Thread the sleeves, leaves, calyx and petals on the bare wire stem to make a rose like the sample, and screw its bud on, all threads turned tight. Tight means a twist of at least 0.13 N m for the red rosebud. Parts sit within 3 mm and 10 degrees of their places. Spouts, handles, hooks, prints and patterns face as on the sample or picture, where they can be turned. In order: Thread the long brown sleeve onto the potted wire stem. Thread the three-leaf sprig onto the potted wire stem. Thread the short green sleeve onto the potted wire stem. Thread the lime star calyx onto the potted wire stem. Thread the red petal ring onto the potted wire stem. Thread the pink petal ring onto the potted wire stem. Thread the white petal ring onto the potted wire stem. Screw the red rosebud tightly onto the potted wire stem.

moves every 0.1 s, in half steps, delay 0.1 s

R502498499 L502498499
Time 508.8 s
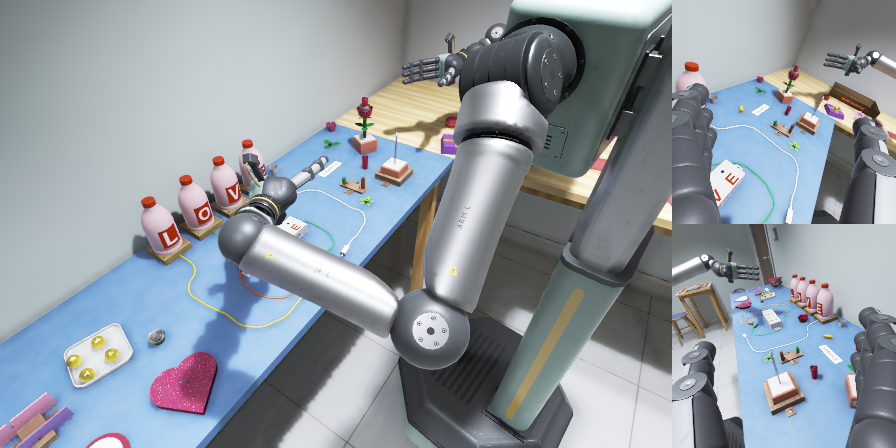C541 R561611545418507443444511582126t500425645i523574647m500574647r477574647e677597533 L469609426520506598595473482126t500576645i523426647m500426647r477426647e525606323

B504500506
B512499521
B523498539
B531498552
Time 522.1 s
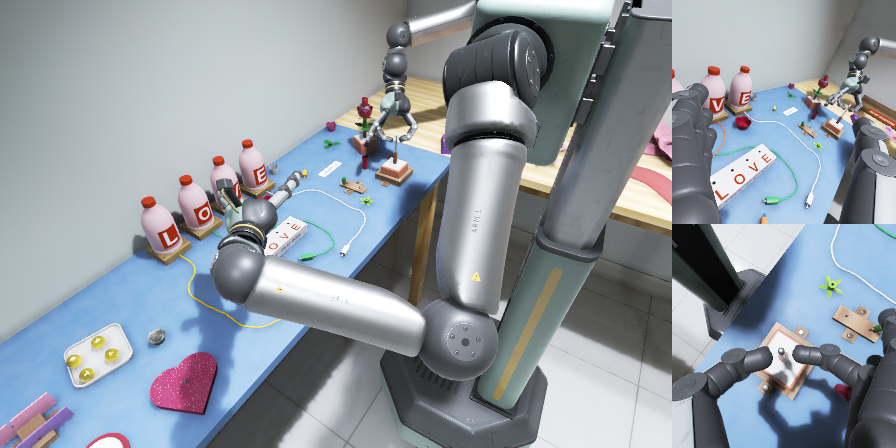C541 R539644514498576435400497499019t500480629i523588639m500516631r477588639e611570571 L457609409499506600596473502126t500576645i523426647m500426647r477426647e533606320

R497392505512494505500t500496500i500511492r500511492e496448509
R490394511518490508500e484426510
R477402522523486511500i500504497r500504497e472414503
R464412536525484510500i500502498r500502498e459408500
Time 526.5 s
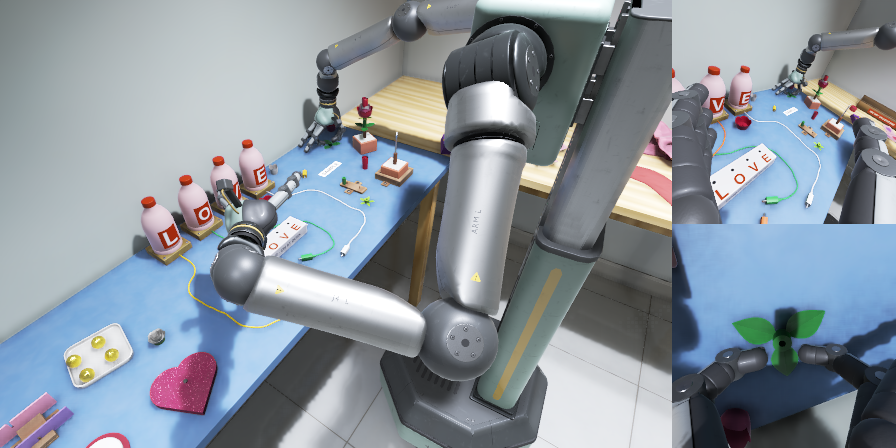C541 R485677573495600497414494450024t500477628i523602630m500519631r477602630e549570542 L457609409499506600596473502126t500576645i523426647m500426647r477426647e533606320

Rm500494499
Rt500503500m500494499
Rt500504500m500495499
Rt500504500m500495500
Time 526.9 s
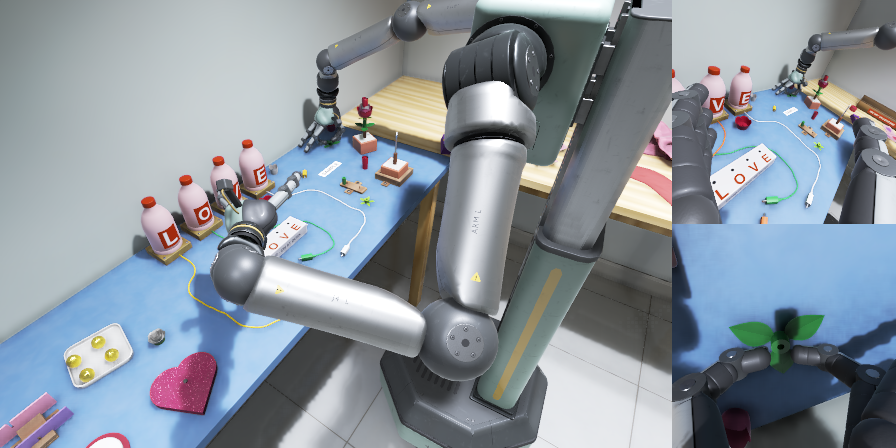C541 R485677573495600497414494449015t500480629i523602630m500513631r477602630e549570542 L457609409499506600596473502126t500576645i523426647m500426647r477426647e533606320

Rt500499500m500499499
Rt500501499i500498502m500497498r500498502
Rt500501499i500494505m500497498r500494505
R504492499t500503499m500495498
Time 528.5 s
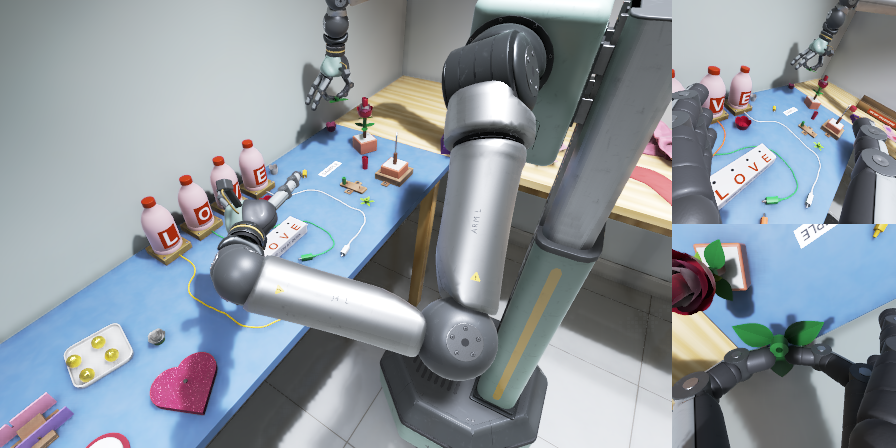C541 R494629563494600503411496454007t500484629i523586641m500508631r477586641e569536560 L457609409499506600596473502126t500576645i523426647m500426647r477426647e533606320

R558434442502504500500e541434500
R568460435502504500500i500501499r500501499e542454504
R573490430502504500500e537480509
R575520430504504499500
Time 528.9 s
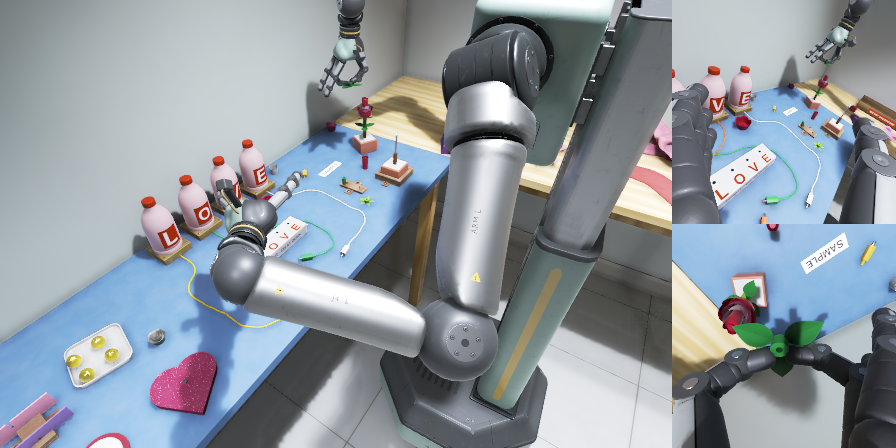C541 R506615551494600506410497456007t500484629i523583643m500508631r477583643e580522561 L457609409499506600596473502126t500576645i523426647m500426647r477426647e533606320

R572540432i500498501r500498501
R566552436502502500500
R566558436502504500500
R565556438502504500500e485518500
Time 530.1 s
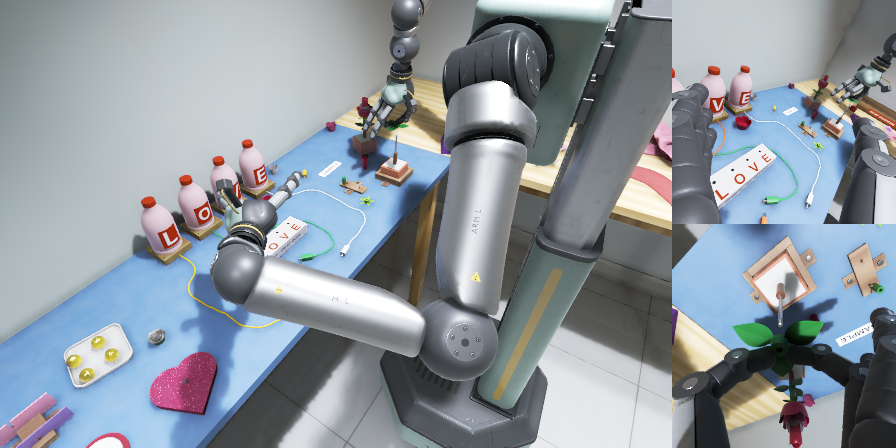C541 R537635519495599511408500460007t500484629i523582644m500508631r477582644e579530563 L456609409499506600596473502126t500576645i523426647m500426647r477426647e533606320

R504504493
R508510483
R507510486
hold
R502504500
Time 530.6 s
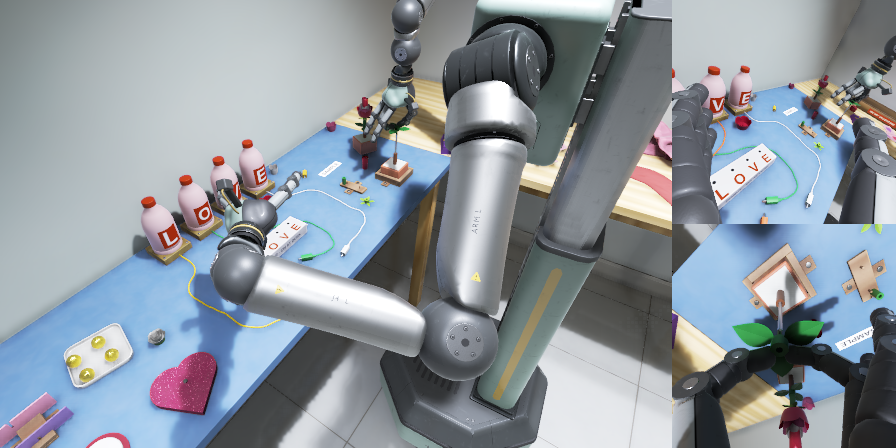C541 R537636517495599511408500460007t500484629i523582644m500508631r477582644e577531563 L456609409499506600596473502126t500576645i523426647m500426647r477426647e533606320

R502504501
R504504501
R502506501
R502510500
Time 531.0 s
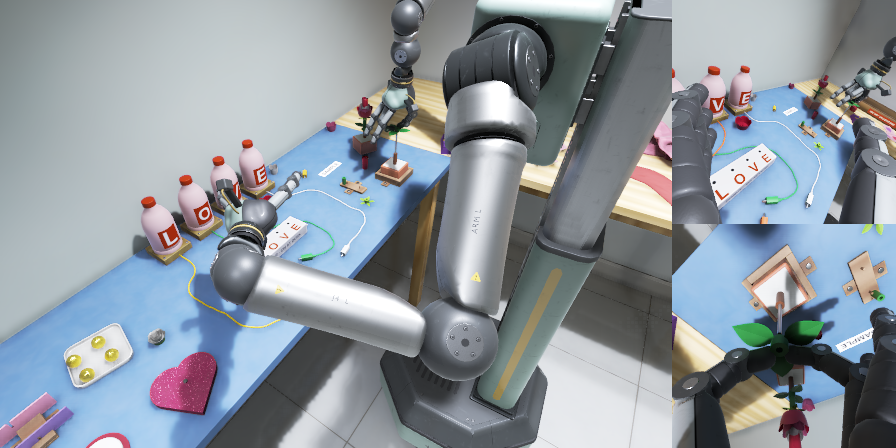C541 R537637517495599511408500460007t500484629i523582644m500508631r477582644e577531563 L457609409499506600596473502126t500576645i523426647m500426647r477426647e533606320

R502518500
R502538501
R502556501
R506574500t500504500m500493499
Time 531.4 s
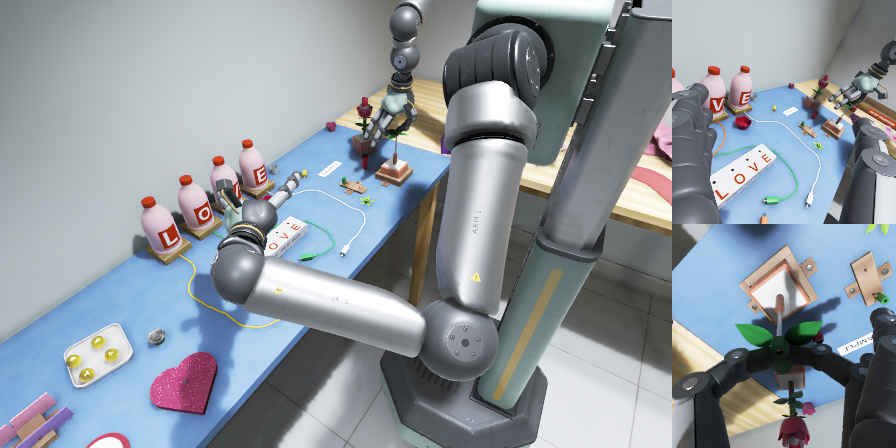C541 R537641517494599511408499461007t500484627i523582644m500509629r477582644e576534563 L457609409499506600596473502126t500576645i523426647m500426647r477426647e533606320

R506592500i500502499m500493501r500502499e474558496
R495490505500500500500i500503498r500503498e502492500
Rm500497499
Rt500503500i500501499m500496499r500501499
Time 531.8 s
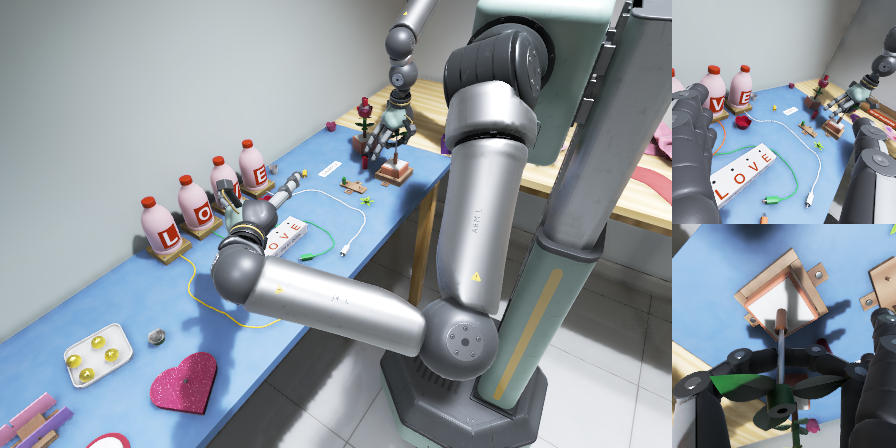C541 R536648518496599511408500460000t500487627i523583643m500503628r477583643e574539563 L456610410499506600596472503126t500576645i523426647m500426647r477426647e532606320

Ri500498501r500498501
Rt500503499i500496502m500496498r500496502
Rt500503499i500496502m500495498r500496502
Rt500501501i500496502m500499501
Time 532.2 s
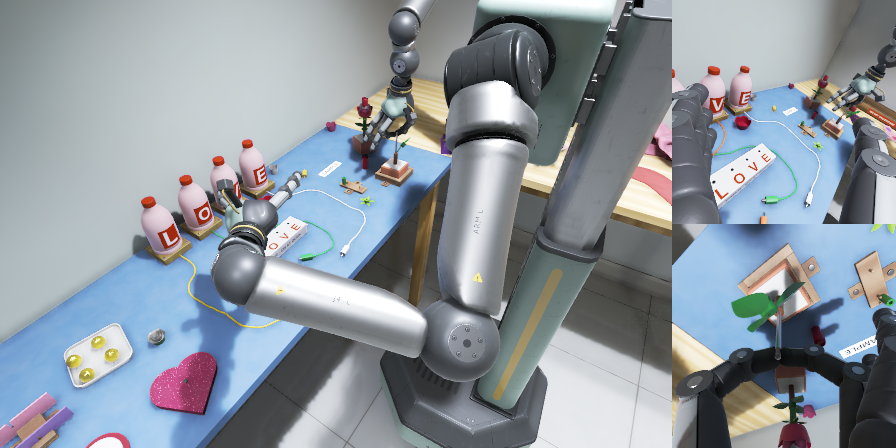C541 R537643518495599512408500460000t500488627i523583643m500502629r477583643e575536563 L457609409499506600596473502126t500576645i523426647m500426647r477426647e533606320

Ri500502499r500502499
Ri500506497m500499500r500506497
Rt500502500i500508495r500508496
Ri500507496r500507496
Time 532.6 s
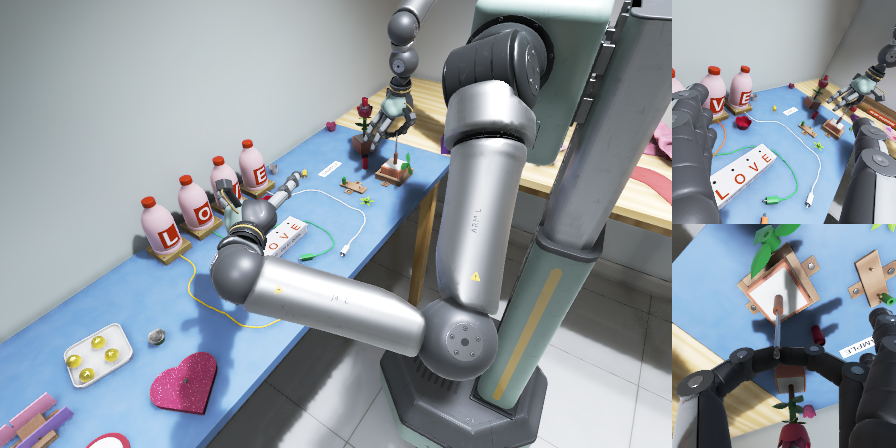C541 R537643518495599512408500460000t500488629i523582643m500503630r477582643e575536563 L456609409499506600596473502126t500576645i523426647m500426647r477426647e533606320

Ri500505497
Rt500502499r500503498
Ri500502499
hold
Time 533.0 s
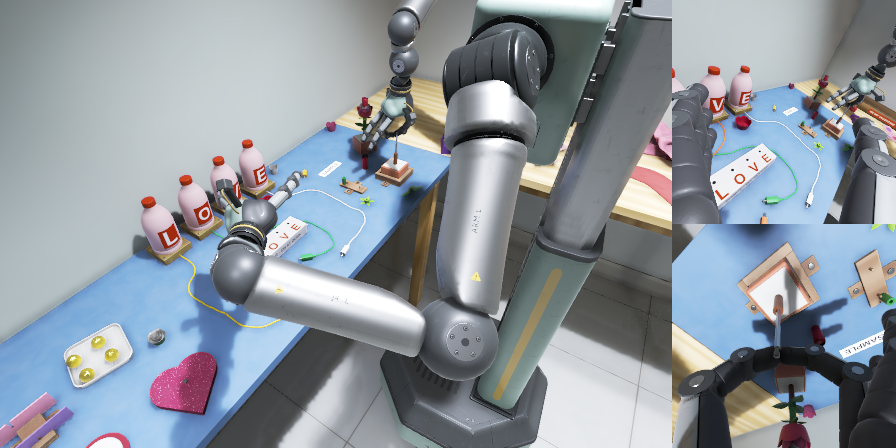C541 R537643518495599512408500460000t500488629i523589639m500503630r477589639e575536563 L456609409499506600596473502126t500576645i523426647m500426647r477426647e533606320

Rr500501499
hold
hold
hold
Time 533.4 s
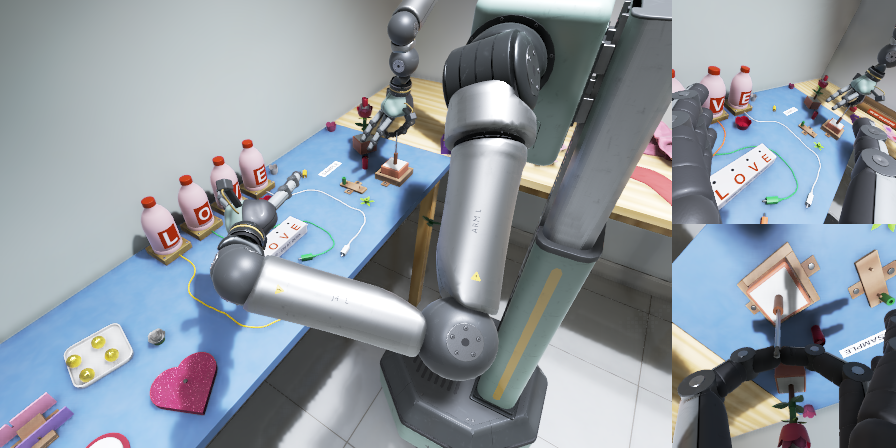C541 R537643518495599512408500460000t500488629i523591639m500503630r477590639e575536563 L457609409499506600596473502126t500576645i523426647m500426647r477426647e533606320

hold
hold
hold
hold
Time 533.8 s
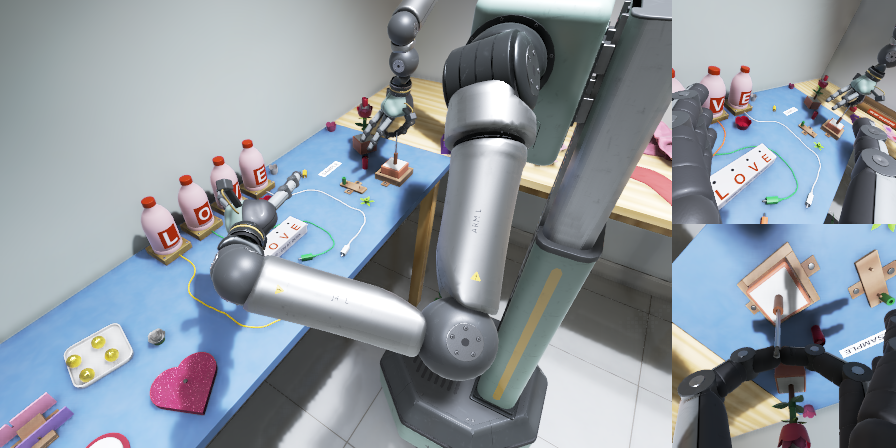C541 R537643518495599512408500460000t500488629i523591639m500503630r477591638e575536563 L457609409499506600596473502126t500576645i523426647m500426647r477426647e533606320

hold
hold
hold
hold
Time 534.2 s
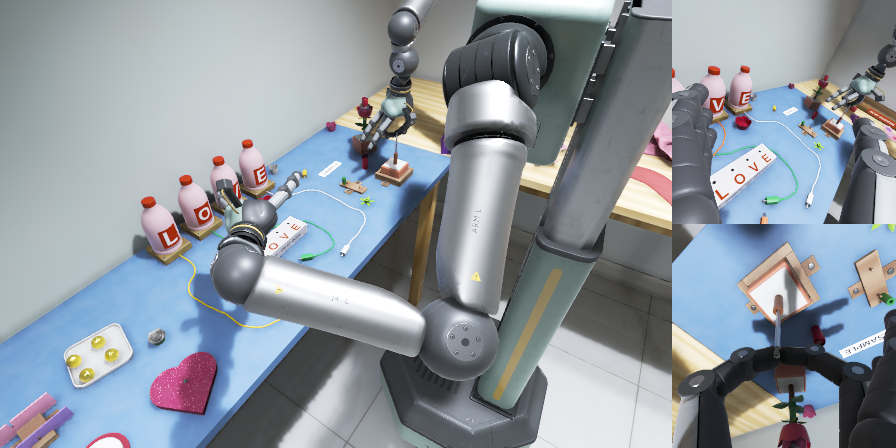C541 R537643518495599512408500460000t500488629i523591639m500503630r477591638e575536563 L457609409499506600596473502126t500576645i523426647m500426647r477426647e533606320

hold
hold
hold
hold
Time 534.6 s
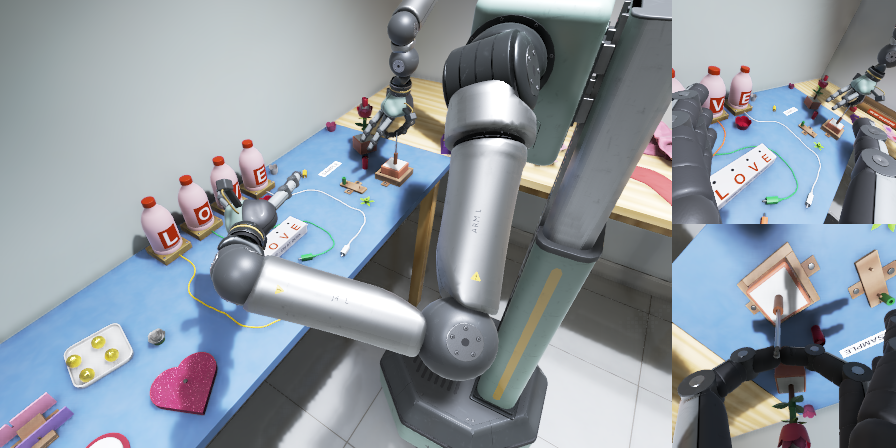C541 R537643518495599512408500460000t500488629i523591639m500503630r477591638e575536563 L457609409499506600596473502126t500576645i523426647m500426647r477426647e533606320

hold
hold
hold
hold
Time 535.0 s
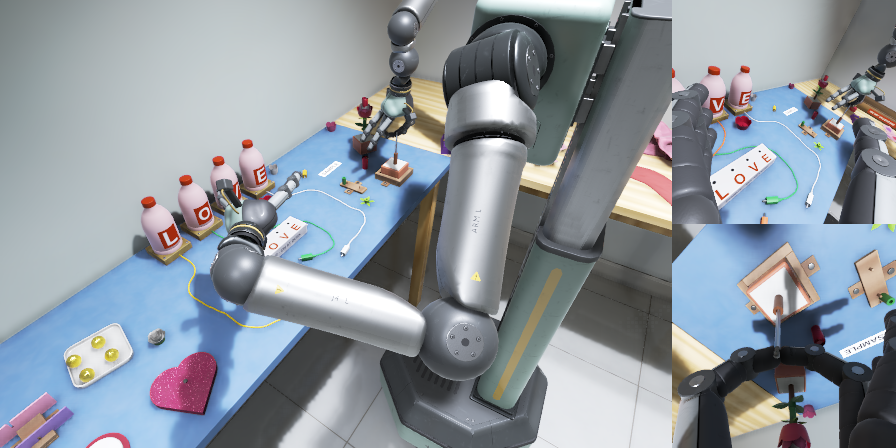C541 R537643518495599512408500460000t500488629i523591639m500503630r477591638e575536563 L457609409499506600596473502126t500576645i523426647m500426647r477426647e533606320

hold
Le498490492
Le500470477
Le500456469
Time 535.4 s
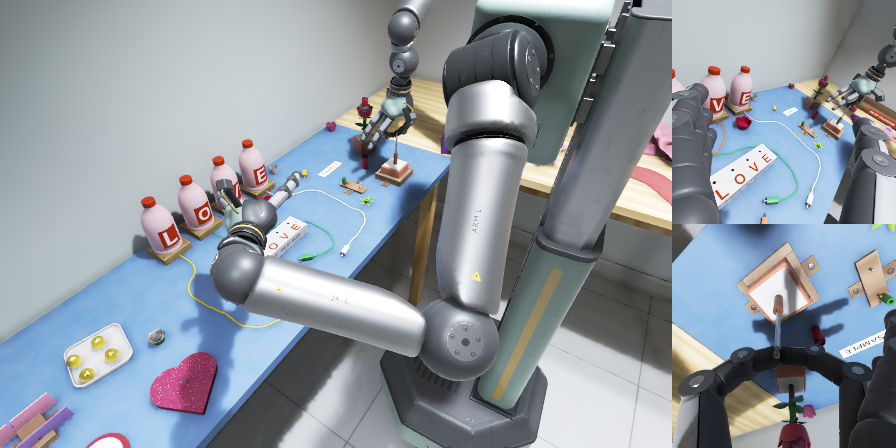C541 R537643518495599512408500460000t500488629i523591639m500503630r477591638e575536563 L456609409499506600596473502126t500576645i523426647m500426647r477426647e533605319

Le498452468
L504498501e497452470
Le495452472
Re503512503 Le496466483
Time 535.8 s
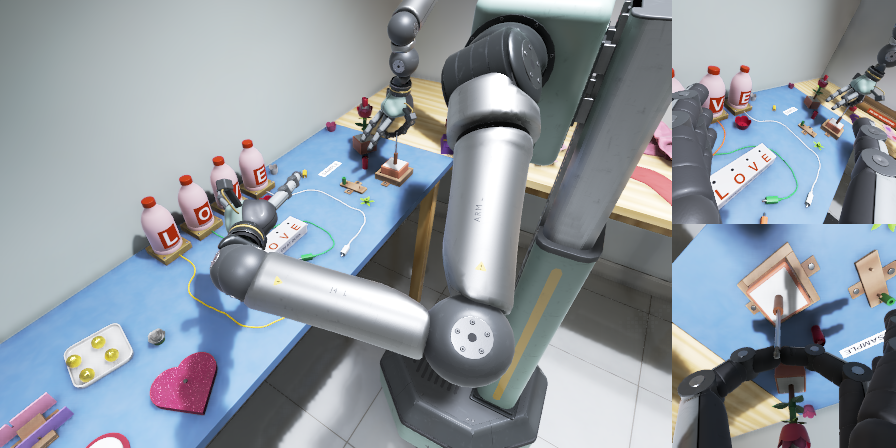C541 R537643518495599512408500460000t500488629i523591639m500503630r477591638e575536563 L457610409499506600596473502126t500576645i523426647m500426647r477426647e533595312

Re509532510
Re511544512
R502498501e511546510
Re513548511 Lt500499500i500501500m500501500r500501500
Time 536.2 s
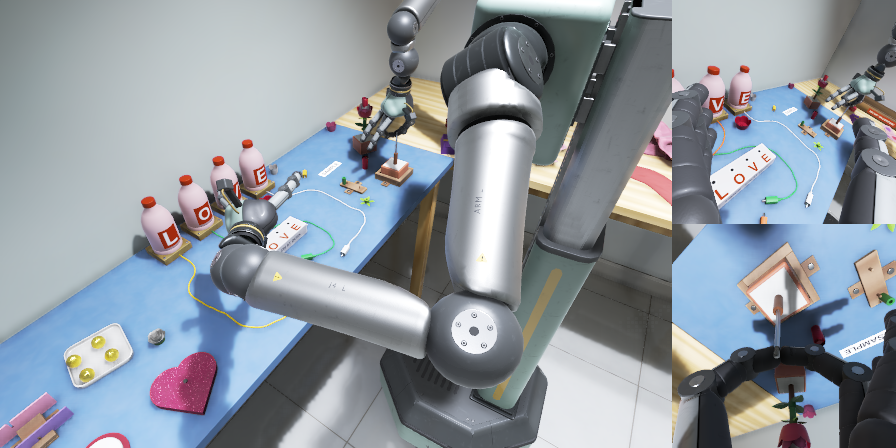C541 R537643518495599512408500460000t500488629i523591639m500503630r477591638e577541565 L457610409499506600596473502126t500576645i523426647m500426647r477426647e532591310

R501492504t500498501i500502498m500503501r500502499 L515500500t500496500i500504500m500504500r500504500
R502482508t500487505i500507495m500517506r500507495 L533504500498500500500t500492500i500508500m500508500r500508500
R503472512t500477507i500511492m500531508r500510492e508464500 L560510499495502503500t500490500i500510500m500510500r500510500
R508466515t500474507i500510492m500531507r500510492e515448500 L584518499491502504500t500489500i500511500m500511500r500511500
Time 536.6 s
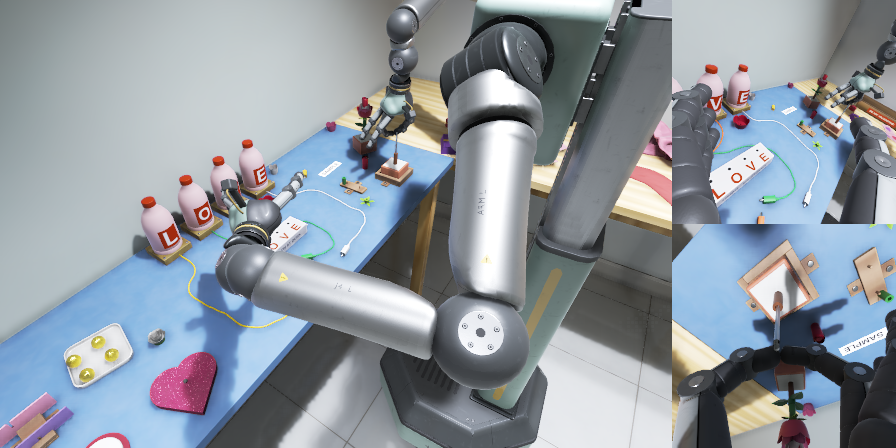C541 R536641519495599512408500460003t500486630i523592637m500507632r477593637e579546566 L459610409499507600596473503124t500572645i523430647m500430647r477430647e535591310

R511460520499502502500e530440503 L598526502489502505500t500491500i500510500m500510500r500510500
R517454527495504503500e551438506 L600530506487502507500t500493500i500511500m500511500r500511500
R519454534487508507500e587460517 L599536510487504507500t500494500i500511500m500511500r500511500
R518458539480514511500e620492527 L596540513487504505500t500494500i500511500m500511500r500511500
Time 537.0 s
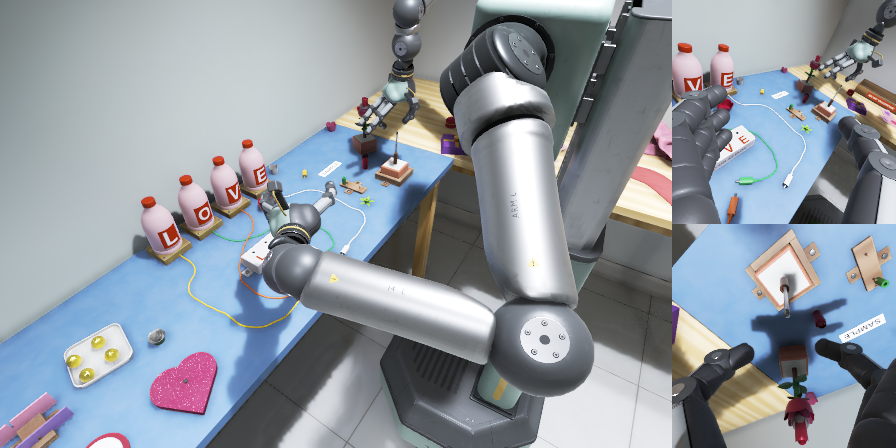C541 R538634522494599511408499461054t500464636i523601630m500535639r477602629e586534567 L476615409500513599597476503102t500562645i523442647m500442647r477442647e551590307

R520464540474518513500m500501500 L595544517487504505500t500493500i500510500m500510500r500510500e552480495
R521466542472518513500 L593548518485504506500t500492499i500504500m500504500r500504500
R520466540470518514500 L589550517485504508500t500491499i500504500m500504500r500504500
R520470538470518512500 L585552518485506508500t500491500
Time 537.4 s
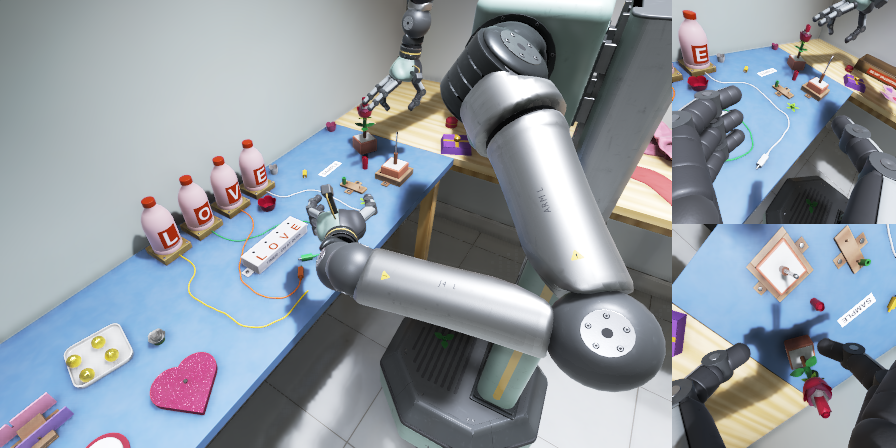C541 R542625531485599494405484475060t500460637i523602629m500538639r477603629e614536572 L499626413501525597598482503082t500554646i523455647m500455647r477455647e564586306

R518472537470520512500 L583556520485506506500t500497500i500504500m500504500r500504500
R518474537469520510500 L582558521485506506500t500502500i500500499m500500499r500500499
R518474537469518508500 L580560523485506506500t500499500i500501500m500501500r500501500
R518476537469518508500 L578562524485506506500t500499500
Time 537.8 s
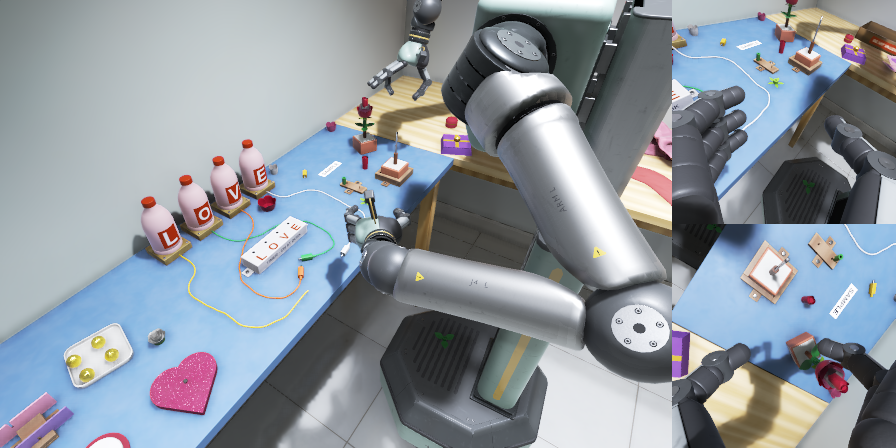C541 R545619538475594477404473491059t500460637i523602629m500538639r477603629e637544570 L515637417503534594599486502074t500548645i523457647m500457647r477457647e572585307

R517476535469518508500 L576562524485506506500t500486499i500507500m500507500r500507500
R517476535468516506500 L574564525485506506500t500498500i500501500m500501500r500501500
R517476535468514504500 L570566526485506506500t500499500i500499500m500499500r500499500
R515478535466516504500 L570570526485506506500t500502500
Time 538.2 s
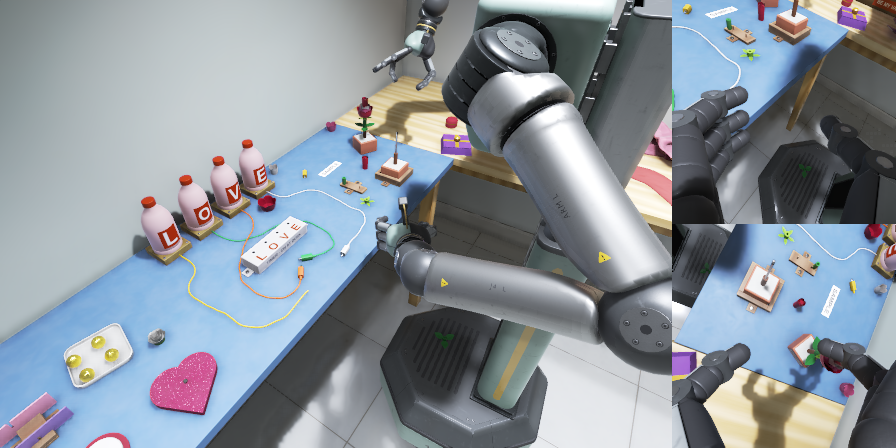C541 R549613547465583458406467513059t500460637i523602629m500538639r477603629e648550566 L534653423505545589600492498064t500542645i523460647m500460647r477460647e578587311

R515478535466516504500 L568572526485506506500
R517478535466514502500 L567572529485508506500
R517476535465512501500 L565572527485508506500
R515478535465512501500 L563576528484506504500
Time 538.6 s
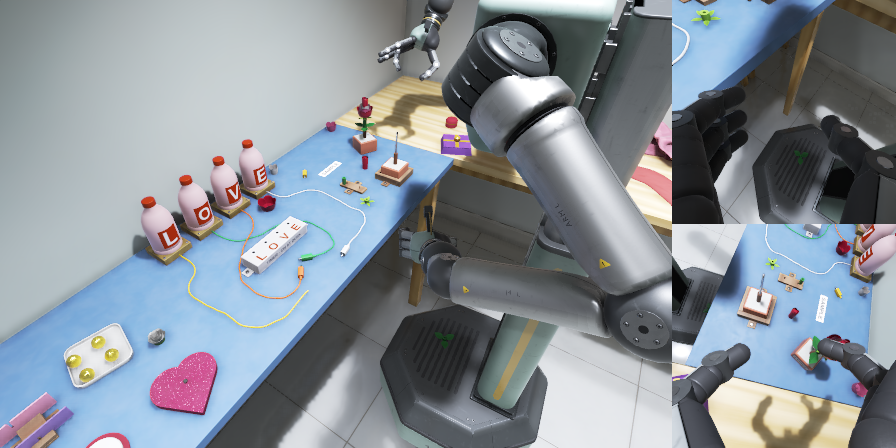C541 R553608555457569442410470532059t500460637i523602629m500538639r477603629e652552564 L549669429507555583600496494069t500544645i523457647m500457647r477457647e586594317

R515476535465510501500 L561578528484506504500
R517476535465510501500 L559578529484508504500
R515474535465508501500 L555578529484508504500
R515472535465508499500 L554580528484508504500
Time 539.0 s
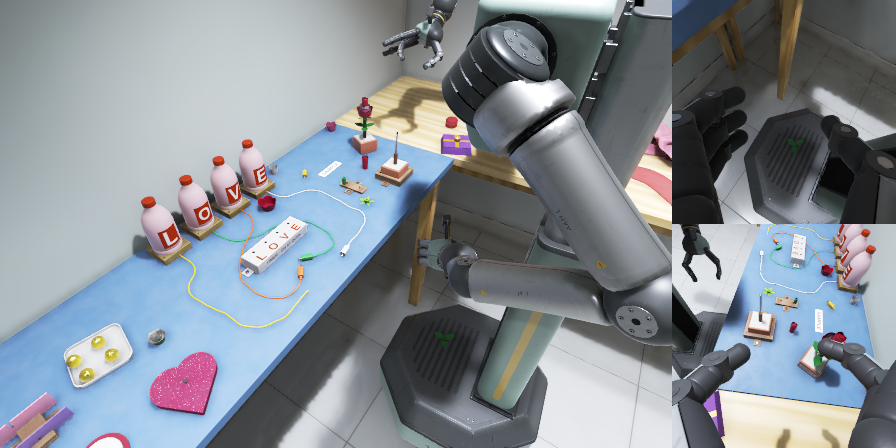C541 R556603563451552430413480546060t500460637i523602629m500538639r477603629e651551565 L563686436509564576599498489069t500544645i523457647m500457647r477457647e594601327

R513474534468506498500 L548574525488508503500
R509478527473504499500e453476518 L538564521490506502500
R505480519477502500500e449462517 L534558518490504502500
R506480517481502499500e450456515 L536566522490506502500
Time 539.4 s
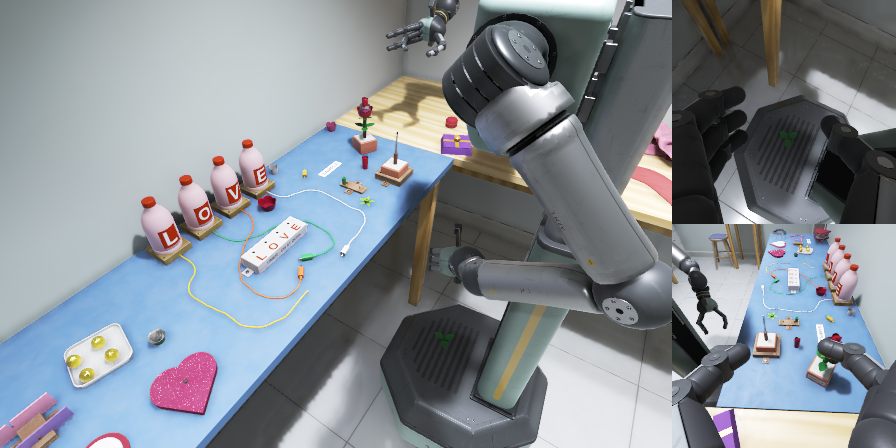C541 R559598570448535422416493553060t500460637i523602629m500538639r477603629e642548568 L574703442512571569599500484069t500544645i523457647m500457647r477457647e598608337

R505484513485504500500e454464507 L541578525488506503500
R504488507492504500500e470478503 L542588527488506503500
Re486490501 L542590529488508503500
L534590527488506503500
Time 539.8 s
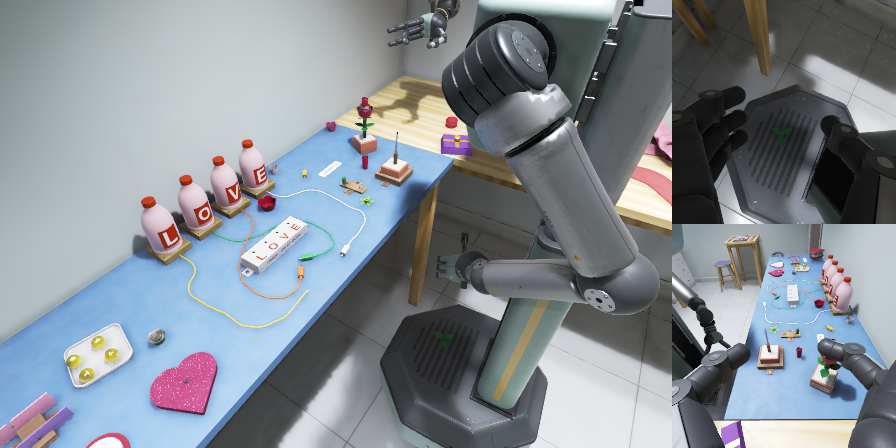C541 R560594574446526420417499556060t500460637i523602629m500538639r477603629e634541570 L582719447513577563598500479069t500544645i523457647m500457647r477457647e599615348

L531586525490506501500e470546553
L523570517492506500500e462542538
L513548509494504501500e467528525
L507526504e479516516
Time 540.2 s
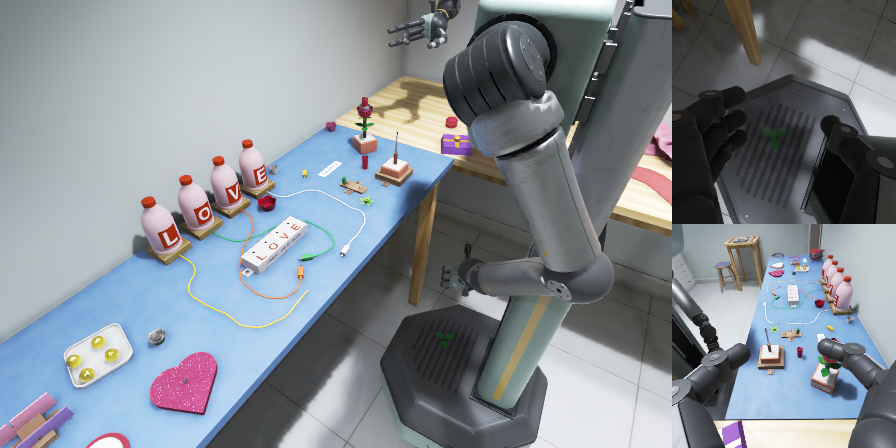C541 R560594574446526420417499556060t500460637i523602629m500538639r477603629e634542570 L589738452515581556597500474069t500544645i523457647m500457647r477457647e593624359

L502510500
hold
hold
R499498496
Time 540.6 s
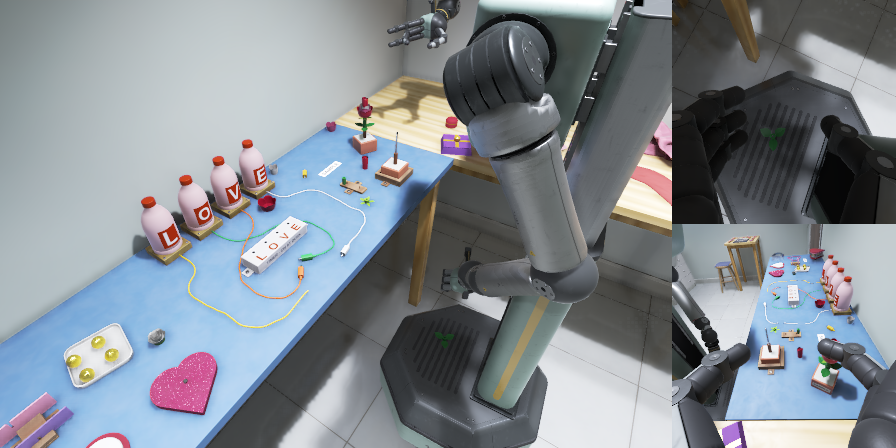C541 R560594574446526420417499556060t500460637i523602629m500538639r477603629e634542570 L589741453515582555596500474069t500544645i523457647m500457647r477457647e590626361

hold
hold
L501498498
hold
hold
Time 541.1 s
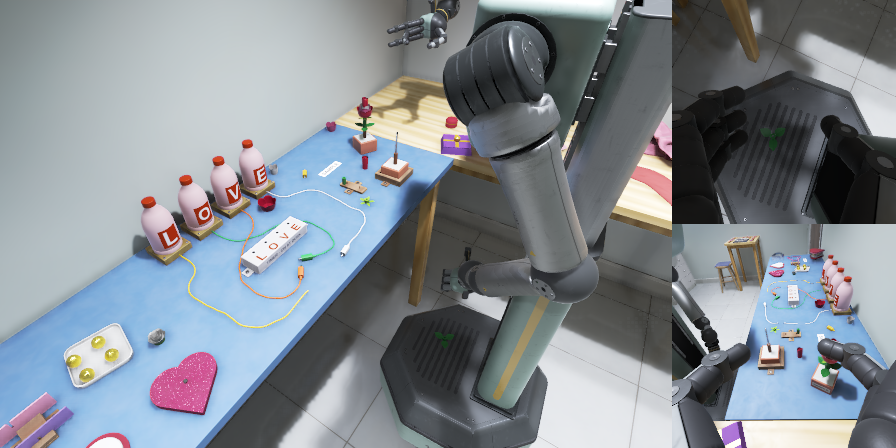C541 R560594574446526420417499556060t500460637i523602629m500538639r477603629e634541570 L589741453515582555596500474069t500544645i523457647m500457647r477457647e590626361

hold
Lt500501500i500498500m500499500r500498500
Lt500507502i500490500m500493502r500490500
Lt500515503i500468498m500483502r500468498
Lt500523502i500457493m500474501r500457493
Lt500525498i500454484m500476498r500454484
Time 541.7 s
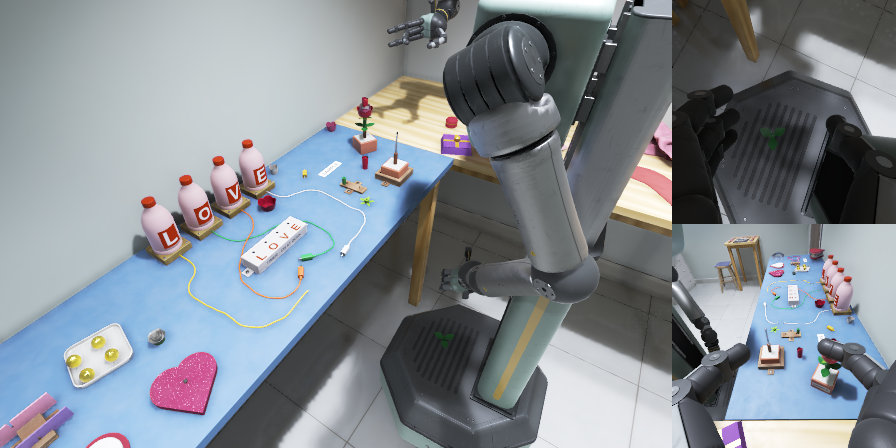C541 R560594574446526420417499556060t500460637i523602629m500538639r477603629e634542570 L590741453515582555596500474089t500553647i523439647m500447649r477439647e590626361

Lt500519497i500473488r500473488
Li500485490m500493498r500485490
Li500492494r500492494
Li500494495r500494495
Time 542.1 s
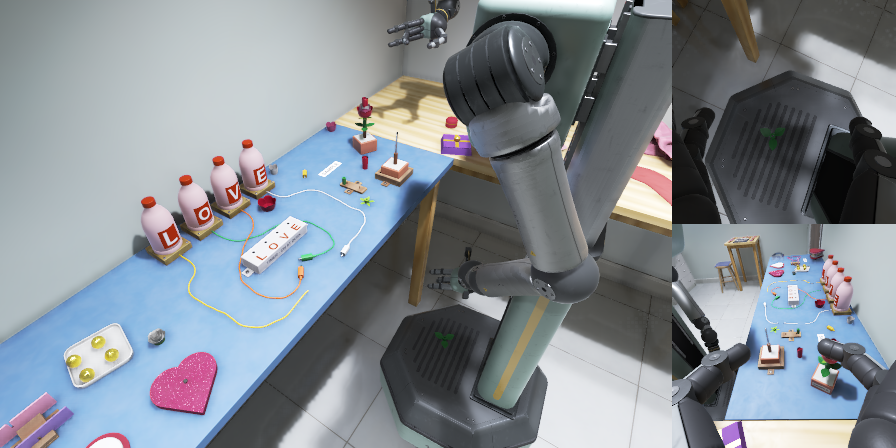C541 R560594574446526420417499556060t500460637i523602629m500538639r477603629e634542570 L589741453515582555596500474126t500574645i523403633m500427647r477403633e590626361

L500500498
R501506496e496502501 L500506498e500508500
R501516496e496512501 L500518498e500518500
R499526496e498526500 L500528500e500530500
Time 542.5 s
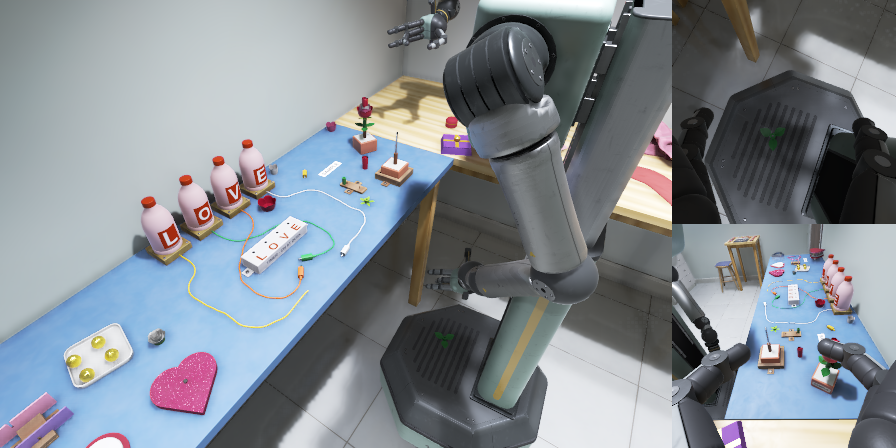C541 R560595574446526420417499556060t500460637i523602629m500538639r477603629e634542570 L589742453515582555596500474126t500576645i523398630m500426647r477398630e590626361

R499536496500500500500e498536500 L500536500e500538500
R499546496e498542500 L501546498e499544504
R501550496e498546500 L501552498e496546507
R501544496e500544500 L500546500e497544505
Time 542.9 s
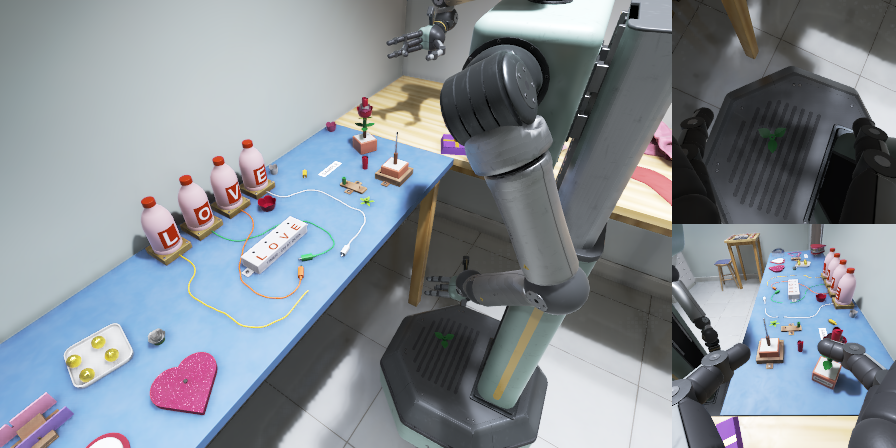C541 R560605574446526420417499556060t500460637i523602629m500538639r477603629e633549570 L589752453515582555596500474126t500576645i523398629m500426647r477398629e590634362

R501538496e500540500 L500540498e500542500
R499538496e500540500 L500538498e502540500
R499540496e500540500 L500540498e500540502
R501538496e500538500 L500538500e500540502
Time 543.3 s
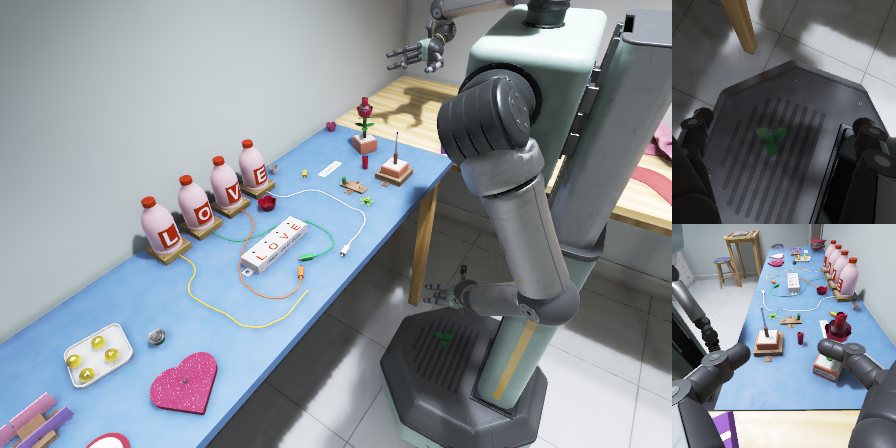C541 R560614574446526420417499556060t500460637i523602629m500538639r477603629e633559570 L589761453515582555596500474126t500576645i523398629m500426647r477398629e589644362

R501534496e498536500 L500536500e502540500
R499536496e498538500 L501538498e502540500
R499540496e500540500 L500542498e500542500
R501540496e500540500 L500542500e500542500
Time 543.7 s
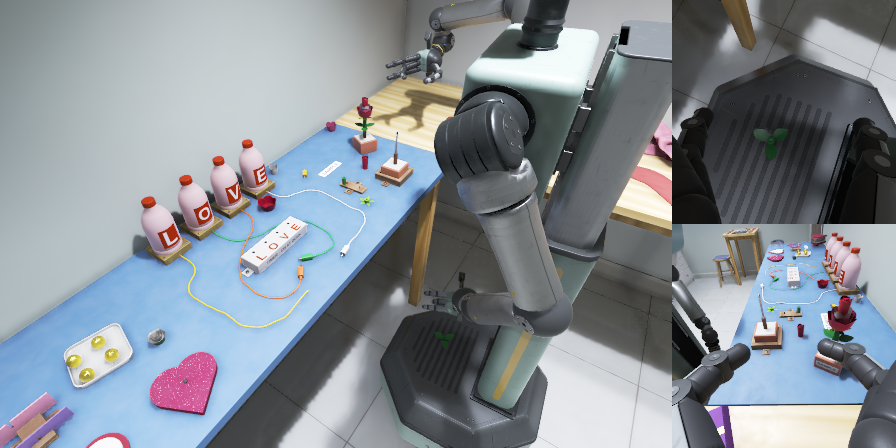C541 R560623574446526420417499556060t500460637i523602629m500538639r477603629e633568570 L589770453515582555596500474126t500576645i523398629m500426647r477398629e589652362

R501540496e500540500 L500540500e500542500
R499538496e498538500 L501538498e502540500
R499536496e498538500 L500538498e502540500
R501536496e500538500 L500538500e502540500
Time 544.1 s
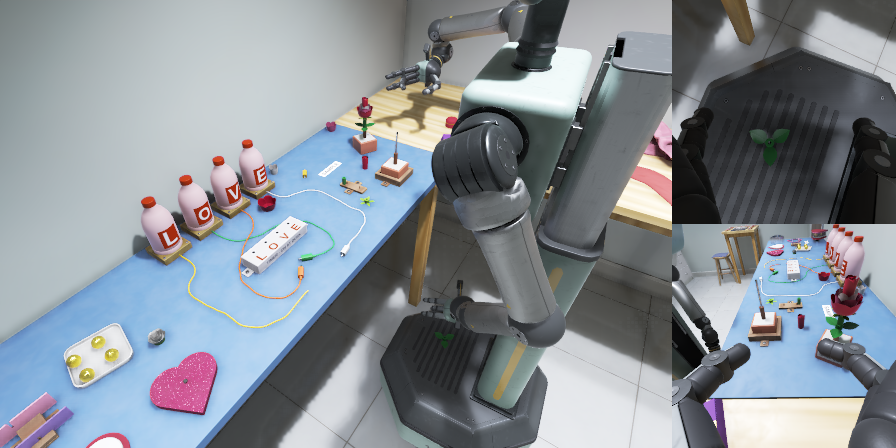C541 R560632574446526420417499556060t500460637i523602629m500538639r477603629e633577570 L589779453515582555596500474126t500576645i523398629m500426647r477398629e589661362

R501538496e500538500 L500538500e500540500
R501538496e498538500 L501538498e500540500
R500534498e498536500 L500536498e502538500
R499530496e500534500 L500532498e503538495
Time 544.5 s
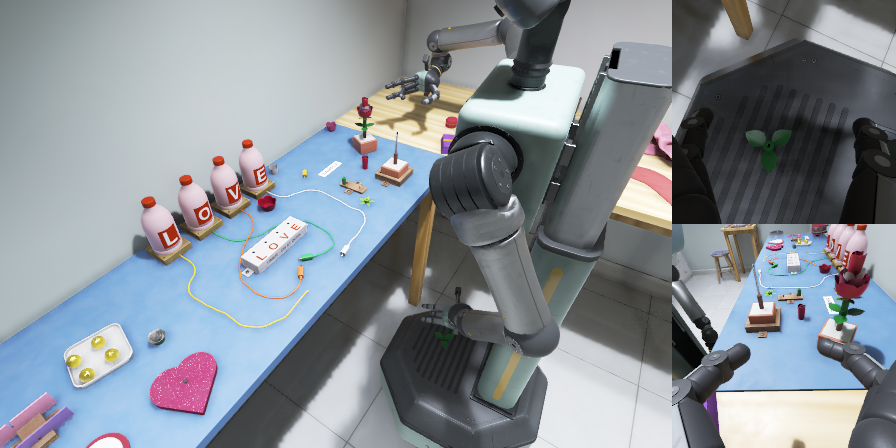C541 R560640574446526420417499556060t500460637i523602629m500538639r477603629e633585570 L589787453515582555596500474126t500576645i523398629m500426647r477398629e589670362

R499520496e500526498 L500522500e504530493
Re500512500 Le503516495
R501500496
hold
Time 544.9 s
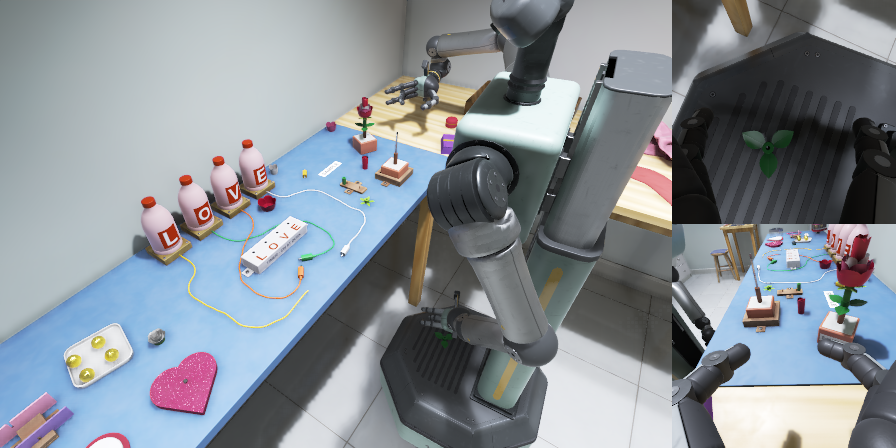C541 R560644574446526420417499556060t500460637i523602629m500538639r477603629e634591570 L589791453515582555596500474126t500576645i523398629m500426647r477398629e590676361

hold
R500500498
hold
Le488506495
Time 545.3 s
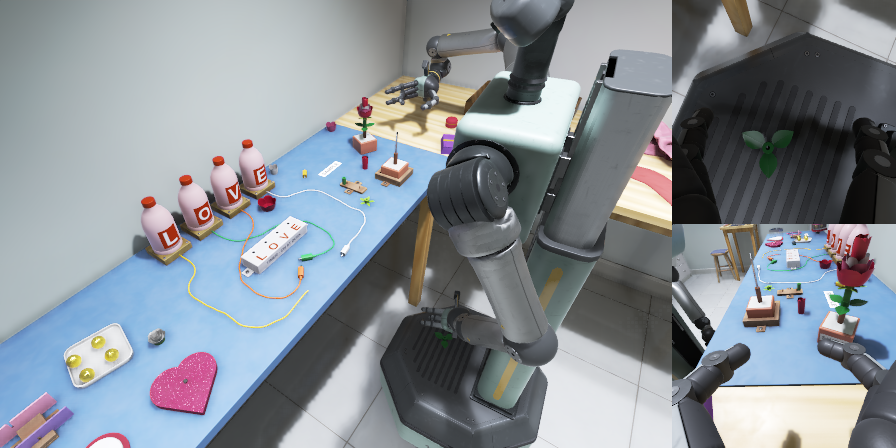C541 R560644574446526420417499556060t500460637i523602629m500538639r477603629e634591570 L589791453515582555596500474126t500576645i523398629m500426647r477398629e590676361

L502500500e467512486
Le456514482
L500500500e453514485
Le451514487
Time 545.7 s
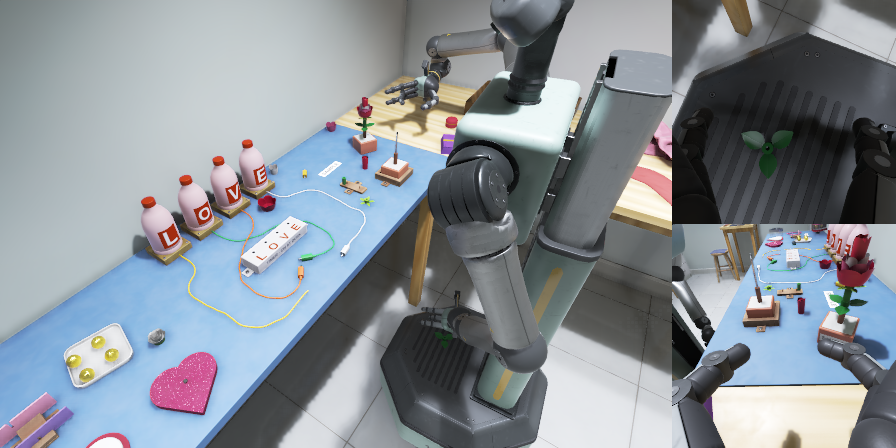C541 R560644574446526420417499556060t500460637i523602629m500538639r477603629e633591570 L589791453515582555596500474126t500576645i523398629m500426647r477398629e584678358

L502500500t500499500e450514490
L500500498498500500500t500495500m500504500e466510494
L497502495492498502500t500492500m500507500e488504501
L496506491484498504500t500490500m500510500
